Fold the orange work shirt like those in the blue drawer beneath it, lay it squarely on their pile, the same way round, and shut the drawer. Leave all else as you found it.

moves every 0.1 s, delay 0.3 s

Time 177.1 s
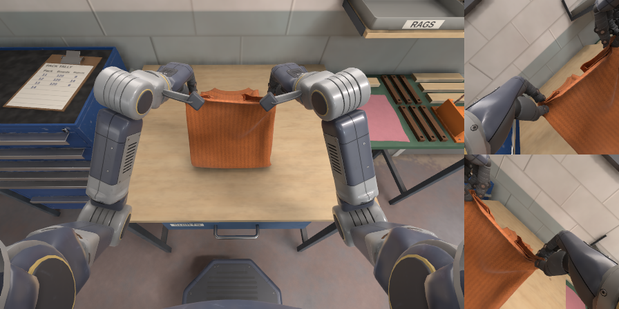C557 R531599356491594533476466591000t516539625i522553627m505551626r488543619l472549609e573621279 L476599356509594533476534409000t516461625i521446627m509448627r488453622l472452610e432620279 E500557

B540501499
B533500499
B525500500
B516500500
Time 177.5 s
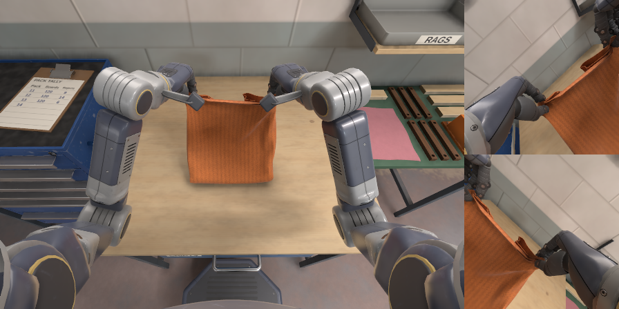C557 R531599355491594533476466591000t516539625i522553627m505551626r488543619l472549609e573621278 L476599355509594533476534409000t516461625i521446627m509448627r488453622l472452610e432620278 E500557

B507500500
hold
hold
hold
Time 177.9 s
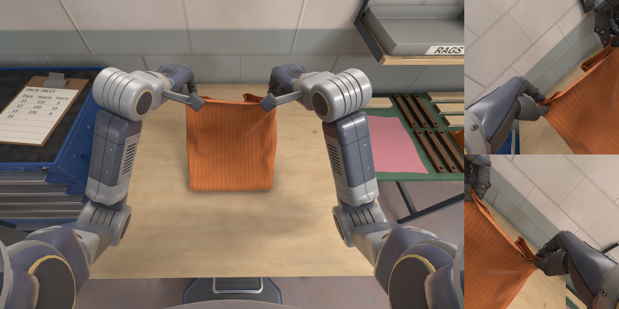C557 R531599354491594533476466591000t516539625i522553627m505551626r488543619l472549609e573621277 L476599355509594533476534409000t516461625i521446627m509448627r488453622l472452610e432620278 E500557

hold
hold
hold
hold
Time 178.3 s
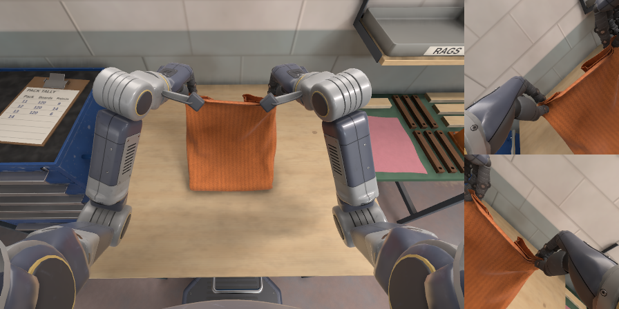C557 R531599355491594533476466591000t516539625i522553627m505551626r488543619l472549609e573621279 L476598356509594533476534409000t516461625i521446627m509448627r488453622l472452610e432621280 E500557

hold
hold
hold
hold
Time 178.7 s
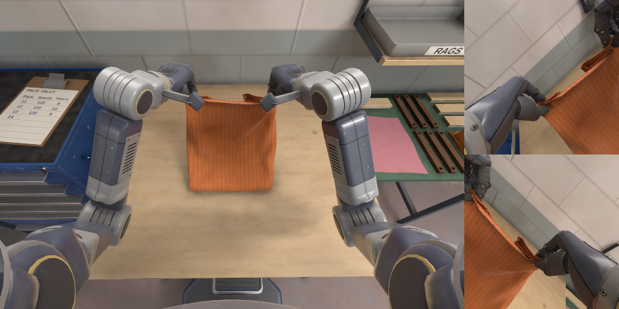C557 R531599355491594533476466591000t516539625i522553627m505551626r488543619l472549609e573621279 L476599356509594533476534409000t516461625i521446627m509448627r488453622l472452610e432620279 E500557

hold
R499504505498500499500 L500504505498500501500
R498508512495500499500 L499509511495500501500
R498511516493500499500 L498511515493500502500
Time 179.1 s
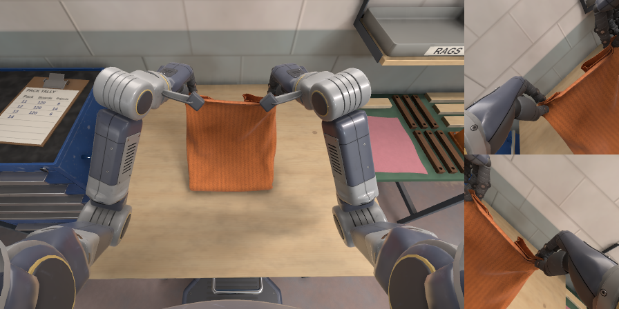C557 R531599355491594533476466591000t516539625i522553627m505551626r488543619l472549609e573621279 L476599356509594533476534409000t516461625i521446627m509448627r488453622l472452610e432620279 E500557

R499513517493500498500 L498513516493500502500
R498514517493500498500 L499514516493500502500
R498515516492499498500 L499516516492499502500
R499517517492499498500 L499517517492499502500
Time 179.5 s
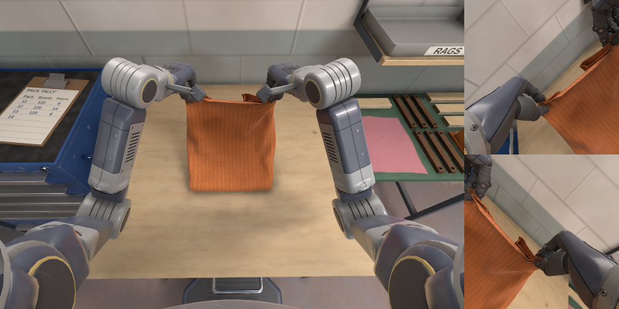C557 R530603361493597525475474593000t516539625i522553627m505551626r488543619l472549609e573618282 L475603361507597525475526407000t516461625i521446627m509448627r488453622l472452610e432618282 E500557

R499518518493500498500 L500518518492500502500
R499519518493500497500 L500520518493500502500
R499521518493500497500 L499521518493500502500
R499522518493500498500 L500522517493500502500
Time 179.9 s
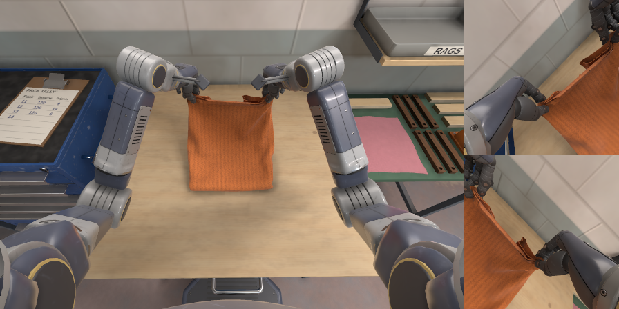C557 R529611369496599513474486596000t516539625i522553627m505551626r488543619l472549609e573615288 L475611368504599513475513404000t516461625i521446627m509448627r488453622l472452610e433615287 E500557

R499522517493500498500 L500522517493500502500
R500522516493500498500 L500522516493500502500
R500523515493500498500 L500523515493500502500
R500524513494500498500 L500523513494500502500
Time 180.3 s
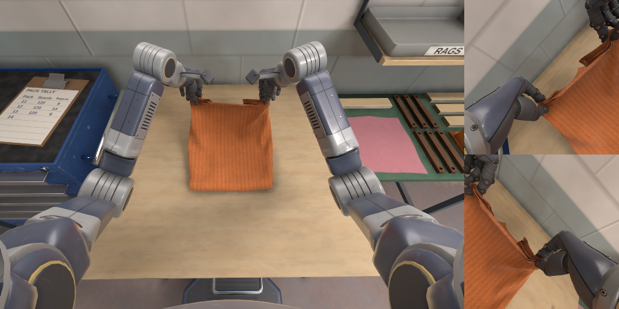C557 R529621377500600501473499596000t516539625i522553627m505551626r488543619l472549609e571611293 L474621376501600501475501403000t516461625i521446627m509448627r488453622l472452610e434611292 E500557

R500523512494500499500 L500522512494500502500
R500522511495501499500 L500522510495500502500
R500521509496501498500 L500521509496500501500
R500520507496500498500 L500521508496500501500
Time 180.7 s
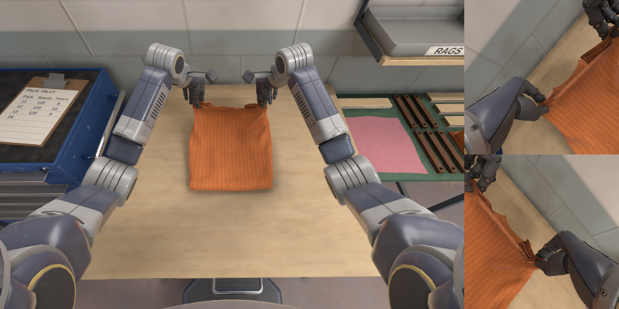C557 R529632383503599490473510596000t516539625i522553627m505550626r488543619l472549609e568606297 L474631383497599490475490404000t516461625i521446627m509448627r488453622l472452610e437607297 E500557

R499519507496499499500 L500519507496500501500
R500518506496500499500 L500517505496500501500
R500515504497500499500 L500515504497500501500
R500508502 L500508502498500501500
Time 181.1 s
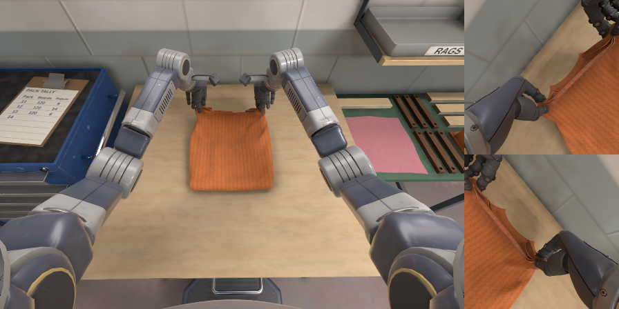C557 R529641387505598482474518595000t516539625i522553626m505550626r488543619l472549609e564603301 L474641387495598482475482405000t516461625i521446627m509448627r488453622l472452610e440603300 E500557

R500502499500500500500
hold
R501499498 L500499498
hold
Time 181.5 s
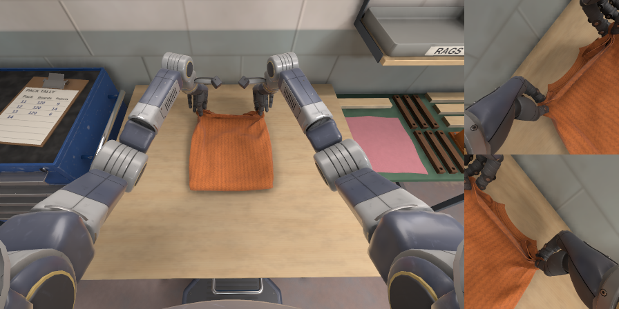C557 R529647389506598479474522594000t516539625i522553626m505550626r488543619l472549609e562600303 L474647389494597478475477406000t516461625i521446627m509448627r488453622l472452610e443600302 E500557

hold
hold
R500498498 L500499498
hold
L500499498
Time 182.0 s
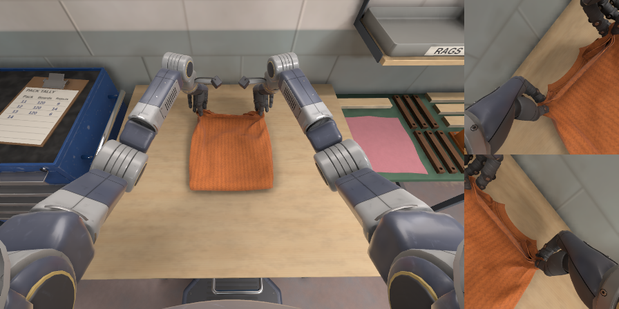C557 R529647389506598479474522594000t516539625i522553626m505550626r488543619l472549609e562600303 L474647389494597478475477406000t516461625i521446627m509448627r488453622l472452610e443600303 E500557

hold
hold
R500502500499500500500 L500502500
R500505501498500499500 L500505501499500500500
R500508502498500499500 L500508502498500500500
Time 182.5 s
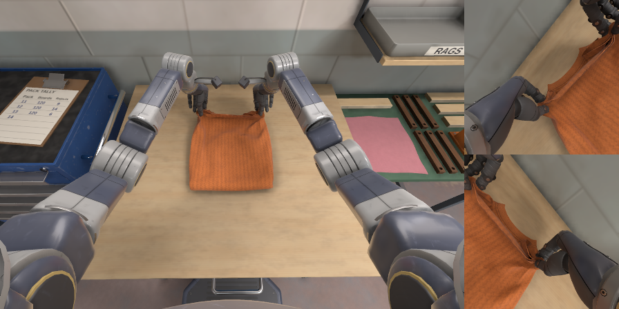C557 R529646389506598479474522594000t516539625i522553626m505550626r488543619l472549609e562600303 L474647389494597478475477406000t516461625i521446627m509448627r488453622l472452610e443601303 E500557

R500509502 L500509502498500501500
R500509502499500500500 L500509501
R501509501 L500508501
R501508500 L500508501500500500500
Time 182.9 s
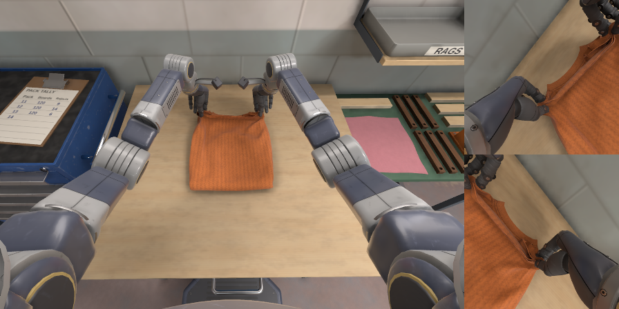C557 R529649390507597476475525594000t516539625i522553626m505550626r488543619l472549609e560598304 L474650390494597476475475406000t516461625i521446627m509448627r488453622l472452610e444599304 E500557

R500506500 L500507500
R500503499
hold
hold
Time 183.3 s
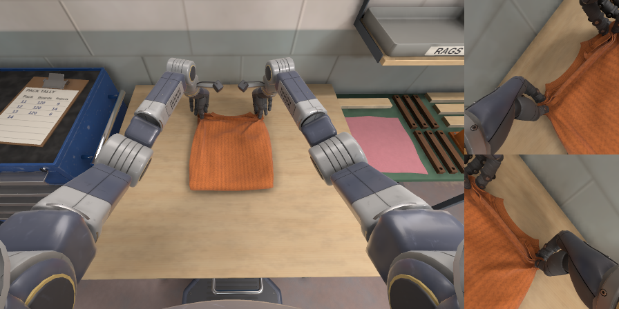C557 R529654391507597475475526593000t516539625i522553627m505550626r488543619l472549609e558597305 L474654391493597475475474407000t516461625i521446627m509448627r488453622l472452610e446598305 E500557

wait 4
R500500498
hold
R500499498
hold
hold
hold
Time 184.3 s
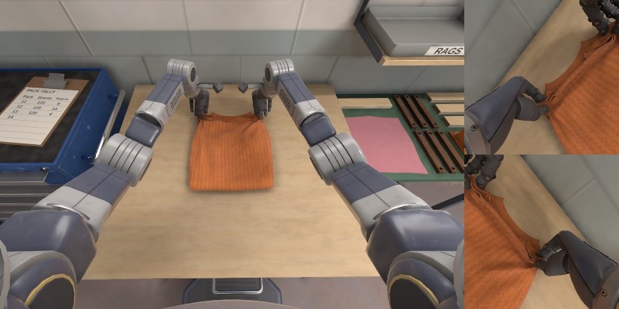C557 R529654391507597475475525593000t516539625i522553627m505550626r488543619l472549609e558597305 L474654391493597475475474407000t516461625i521446627m509448627r488453622l472452610e446598305 E500557

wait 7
R499499500501500500500t504537480i496476488m500488493 L500499501501500499500t504462480i497523490m496513494l500499500
R499498502503500501500t503528487i497482492m500492495r500503501l500502501 L501499503503500499500t502471486i498517492m496511494r500498500l500497500
R499498504503500501500t500508496i498497497m499503498r499511502l499508501 L501498504503500499500t500492496i499500499m497500497r499490501l500491500
R500499504503500501500t499500500i497500499m498503499r499511502l500506500 L501498503503500499500t500498499m500498498r500493500l500494500
R499498504504500501500t499490500i496509499m499512499r500513501l500511500 L501498504504500499500t500509499i502492499m500488499r500491500l500487500
R499498503504500501500t500493501i497504499m500506500r500506501l501506500 L500499503504500500500t500505500i501498498m500494499r500496499l500495500
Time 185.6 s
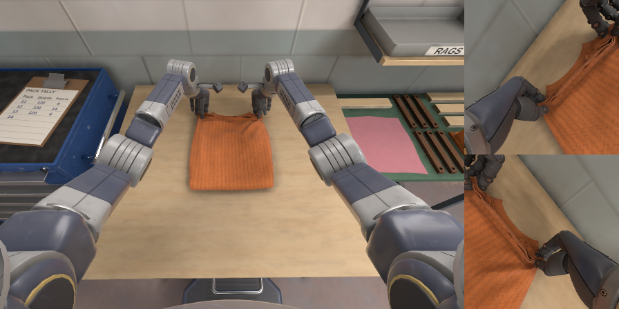C557 R529654392506597478475523594000t516540625i526552626m505551626r488545620l472550609e558598305 L475654392494597478475477406000t515461625i520445627m504448627r488452622l472450610e446598305 E500557

R499498503503500501500t500487500i498513498m500511500r500511500l500509500 L501498503503500500500t500513499i500489498m500489499r500492499l499490500
R499498503503500501500t500496500i499504500m500503500r500505500l500505500 L501498504503500499500t500504500i500496500m500497500r500494500l501496500
R499498503504500501500t500493500i501507500m500507500r500509500l501508500 L501497504504500499500t500507501i500492501m500493501r500490500l501492500
R499499503504500501500t500497500m500503500r500505500l500506500 L501498503504500499500t500504501m500495501r500492500l501494499
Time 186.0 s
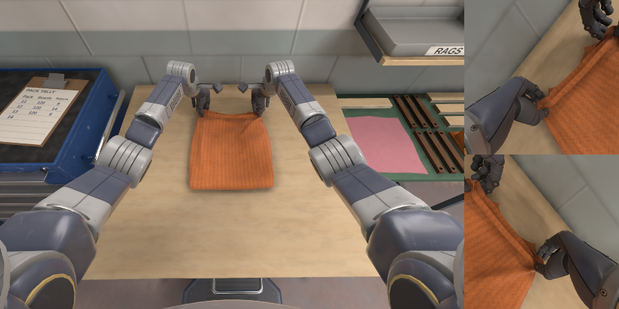C557 R528654395504598483474518595012t515533625i521560625m504561625r488558622l472561609e558598305 L475654395495598483475482405011t515466624i521440625m504439625r487442621l472439610e446599304 E500557

R499498504503500501500t500496500i501505500m500505500r500506500l500507500 L501498503503500499500t500504500i500496500m500495500r500494500l500494500
R499498504503500501500 L501498503503500499500l500497500
R499498503504500500500t500498500 L501498504504500499500
R499496502504500500500 L501497503504500499500t500501500
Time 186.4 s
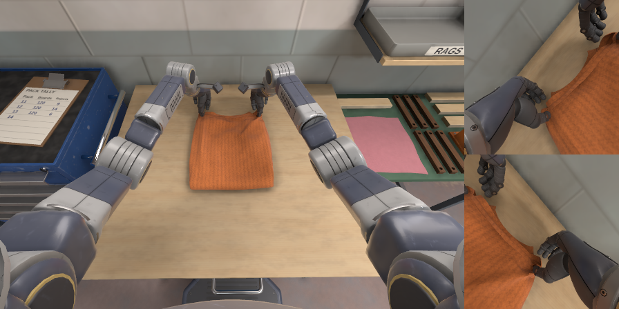C557 R528653397503599488474512596027t515526625i521568625m504567625r487568622l473569609e559599304 L476653397497599488475487404027t515474625i521432626m504432625r487431621l473430609e446599304 E500557

R500486500505500502500e508503497 L500487500505500499500
R502476497507500502500t500498500i500501500m500501500r500502500l500501500e514508493 L498476496507500498500t500502500i500498500m500499500r500498500l500498500e486509492
R505472491508500502500 L496471491508500498500
R507471486508500502500t500497500i500503500m500503500r500503500l500503500 L494472486508500498500t500503500i500497500m500497500r500497500l500497500
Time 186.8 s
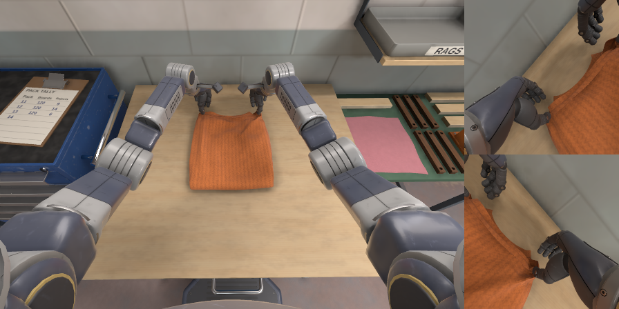C557 R527652399502600493474507596031t515524625i521570625m504570625r487570622l472573609e559599304 L476652399498600493474493404030t515476624i521431625m504430625r487430621l473428609e446600303 E500557

R510472476507500502500 L492472476508500498500
R512473467507500502500t500496500i500503500m500504500r500503500l500504500 L490473467507500498500t500504500i500496500m500496500r500497500l500497500
R512477460508500502500i500502500 L489477460507500498500
R512482457507500502500i500502500r500502500 L489482456507500498500r500498500l500497500
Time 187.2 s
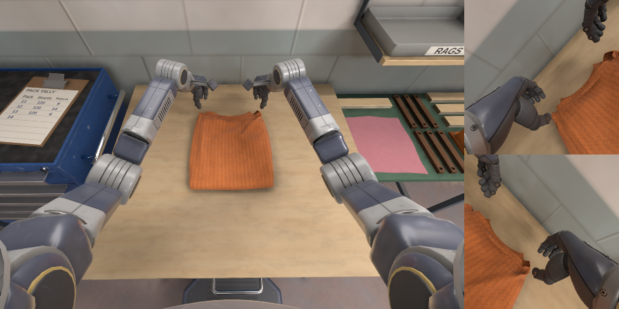C557 R529640396499600506474494596036t515522625i521572625m504572625r487573622l472575609e566606298 L474640396501600506475506403035t515478624i521428625m504428625r487427621l473425610e439606298 E500557

R510488456505500502500m500501500 L491487456505500498500m500499500
R508492458503499501500t501499500i500502500m500501500r500501500l500501500 L493492458503501499500t500501500i500499500m500499500r500498500
R508495458502499500500i500501500r500501500 L494495458502501500500
R507496458502500500500t500498500i500501500m500501500r500502500l500502500 L494496458502500500500t500502500m500499500l500499500
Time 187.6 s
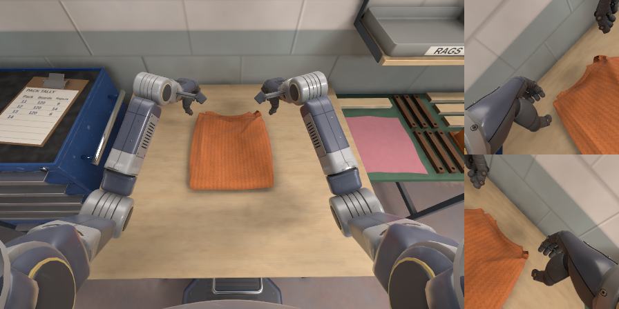C557 R535630379496598517475482595042t514519625i521575625m504575625r487576622l472578609e572618284 L469631379505598517476518405041t515481624i521425625m504425625r487425621l472422610e434618283 E500557

R506497457502500501500r500501500l500501500 L495496457502500500500m500499500
R505497457i500501500m500501500r500501500l500501500 L496497457501500499500i500499500m500499500r500499500
R504498459501500500500 L496498459501500500500
R503499462501500500500t500499500m500501500r500501500l500501500 L497499462501501500500m500499500l500499500
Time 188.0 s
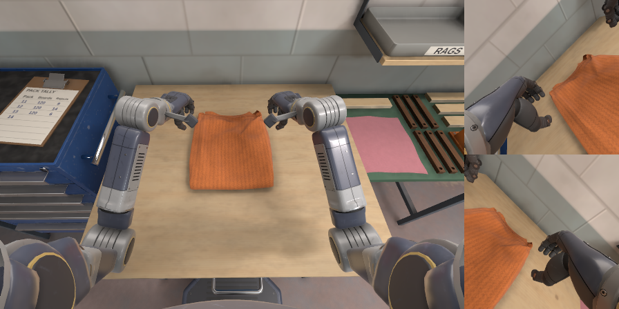C557 R538628361494597522475477594044t515517625i521576625m504576625r487577622l472579610e571627267 L466628361505597522476522406044t515483624i521424625m504424625r487423621l472421610e435627267 E500557

R502500465501499500500 L498500465501501500500
R502500470501499500500 L498500470501500500500
R501500482 L499500482
hold
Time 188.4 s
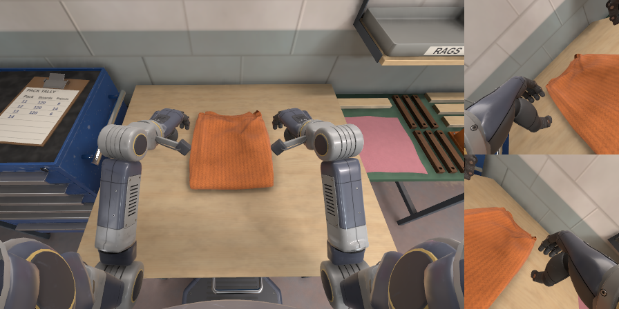C557 R540627344494597525475475593046t515516625i521577625m504577625r487578622l472580610e564632251 L465627344506597524475525406045t515483624i521423625m504423625r487422621l472420610e442632250 E500557

hold
hold
hold
hold
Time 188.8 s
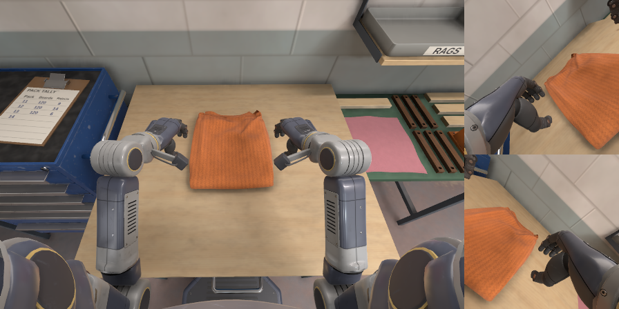C557 R540627338493597525474474593046t515516625i521577625m504577625r487578622l472580610e559633242 L465627338506597525476526407046t515483624i521423625m504422625r487422621l472420610e447633242 E500557

L501499497
hold
R500500499
hold
